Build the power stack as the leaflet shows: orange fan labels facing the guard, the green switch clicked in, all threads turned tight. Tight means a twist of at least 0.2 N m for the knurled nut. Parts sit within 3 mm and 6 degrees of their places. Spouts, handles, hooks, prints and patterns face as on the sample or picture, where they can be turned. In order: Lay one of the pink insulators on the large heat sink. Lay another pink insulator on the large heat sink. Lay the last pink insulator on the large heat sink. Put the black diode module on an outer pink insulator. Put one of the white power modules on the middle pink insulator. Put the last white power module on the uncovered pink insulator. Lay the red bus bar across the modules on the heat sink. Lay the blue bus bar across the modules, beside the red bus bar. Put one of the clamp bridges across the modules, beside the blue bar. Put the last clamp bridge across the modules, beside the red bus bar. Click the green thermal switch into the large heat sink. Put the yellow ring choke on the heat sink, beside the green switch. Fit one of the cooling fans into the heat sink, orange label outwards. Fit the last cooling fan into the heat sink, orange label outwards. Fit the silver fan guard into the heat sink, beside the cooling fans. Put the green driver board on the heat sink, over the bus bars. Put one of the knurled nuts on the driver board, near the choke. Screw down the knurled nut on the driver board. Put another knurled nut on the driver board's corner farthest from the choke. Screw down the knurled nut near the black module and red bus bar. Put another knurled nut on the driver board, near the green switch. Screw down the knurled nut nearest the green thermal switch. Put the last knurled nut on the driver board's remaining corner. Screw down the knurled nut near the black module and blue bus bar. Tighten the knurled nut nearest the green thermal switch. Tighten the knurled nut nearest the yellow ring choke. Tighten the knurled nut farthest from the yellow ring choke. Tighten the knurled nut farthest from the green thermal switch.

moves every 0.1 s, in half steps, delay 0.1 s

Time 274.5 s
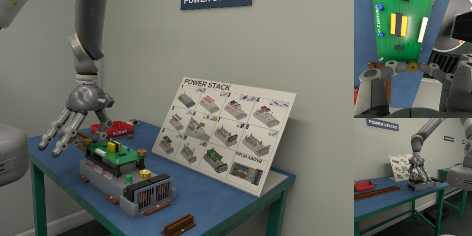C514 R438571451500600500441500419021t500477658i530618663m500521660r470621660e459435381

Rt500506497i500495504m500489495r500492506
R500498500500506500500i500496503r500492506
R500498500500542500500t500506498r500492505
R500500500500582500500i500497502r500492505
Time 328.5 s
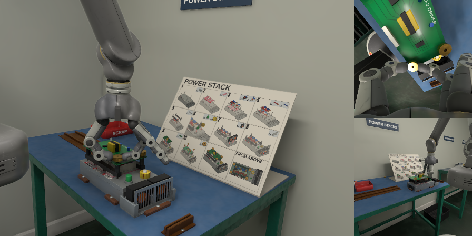C514 R465571422500600500598500518020t500477657i530616665m500520659r470619662e429420379

R500498500500548500500i500494504r500492506
R500500500500584500500i500495503r500492506
R500500500500596500500i500493505r500492505e498500504
R500498500500598500500i500492505r500492505
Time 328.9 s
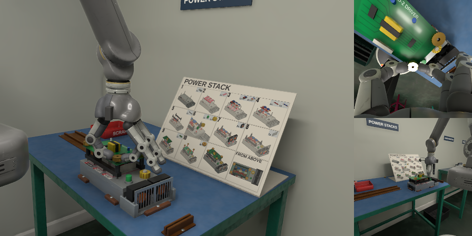C514 R465571422500600500593500464020t500477657i530609669m500520659r470610669e428420380

R500500500500598500500i500494503
R500500500500598500500i500499500r500494503
R500498500500600500500i500498501r500494503
R500500500500600500500i500495502r500495503
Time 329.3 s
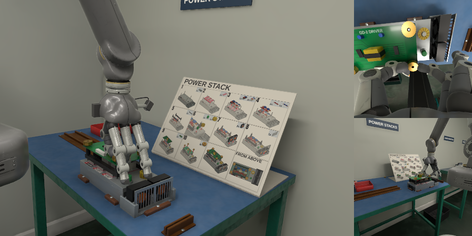C514 R465571422500600500542500409019t500477657i530604672m500520659r470602673e426420382

R500500500500598500500i500495502r500495502
R500498500500598500500m500490496
R502500500500598500500t500503499i500501500m500495498r500499500
R502500500500598500500t500499500i500503499m500499500r500503499
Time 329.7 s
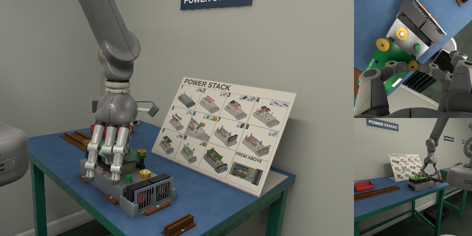C514 R465571422500600501467500406020t500477657i530599674m500520660r470597675e425420384

R500498500500552500500t500498500m500501500
R500500500500470500500t500497500m500503500
R500500500500416500500t500497500
R500500500500402500500e510500488
